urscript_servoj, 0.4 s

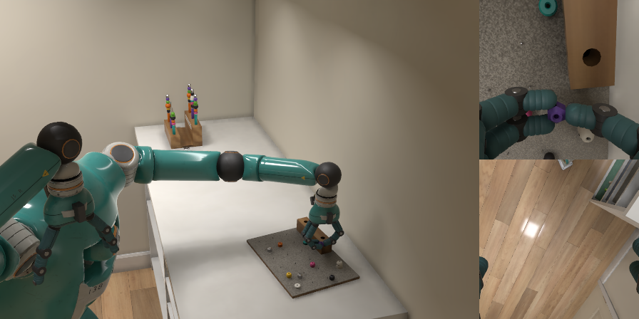R joints 169 100 -91 121 140 -116 4, 278 -284 1166, -1 0 -100, 47 88 0, 126, tips 0 -75 146, 12 74 147, -12 74 147. L joints 91 55 -44 53 -108 100 46, 648 357 851, -1 -1 -100, 85 53 -1, 6, tips 0 13 129, 12 -10 130, -12 -11 130. Torso joints 394. Base. Camera 812 -1004 1772, -26 86 -43, 96 29 0
servoj([2.9581, 1.7420, -1.5845, 2.1160, 2.4411, -2.0169, 0.0682]) # right
rq_move(0) # right
set_thumb([0.000, -0.075, 0.146]) # right
set_index([0.012, 0.074, 0.147]) # right
set_middle([-0.012, 0.074, 0.147]) # right
servoj([1.5907, 0.9619, -0.7595, 0.9272, -1.8881, 1.7374, 0.8048]) # left
rq_move(243) # left
set_thumb([0.000, 0.013, 0.129]) # left
set_index([0.012, -0.010, 0.130]) # left
set_middle([-0.012, -0.011, 0.130]) # left
set_torso([0.394])
set_base([0.000, 0.000, 0.0000])

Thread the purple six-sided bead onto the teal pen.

servoj([2.9560, 1.7434, -1.5857, 2.1184, 2.4399, -2.0149, 0.0672]) # right
servoj([1.5820, 1.1887, -0.7556, 1.1601, -1.7305, 1.8297, 0.9159]) # left
rq_move(255) # left
set_thumb([0.000, 0.011, 0.128]) # left
set_index([0.012, -0.009, 0.129]) # left
set_middle([-0.012, -0.009, 0.129]) # left
set_base([0.000, 0.000, -0.0001])
